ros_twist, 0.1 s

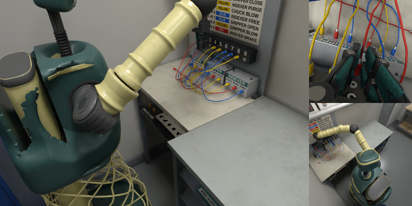R 802 137 1078, 4 0 -100, -2 100 0, 12. Base. Camera -24 -911 1585, 35 75 -56, 88 -47 -9

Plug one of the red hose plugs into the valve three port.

twist: {linear: {x: 0.048, y: 0.008, z: -0.003}, angular: {x: -0.03, y: 0.03, z: -0.05}}
gripper: {position: 0.000}
cmd_vel: {linear: {x: 0.000, y: 0.000}, angular: {z: 0.00}}
